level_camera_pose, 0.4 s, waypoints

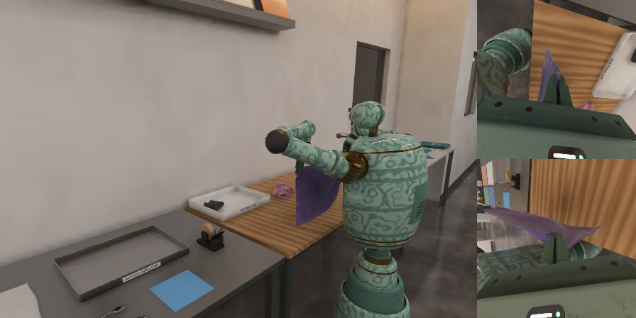R 577 382 1674, -57 75 -33, 25 55 80, 3. L 285 380 1389, -9 99 10, -69 -13 71, 3. Base. Camera 706, 0 22 98, 100 1 0
R644595669443575467525555580003 L571595597491599510431487571003 B500500500

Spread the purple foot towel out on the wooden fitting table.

R643603671443575466525555580000 L569603600490599509431487571000
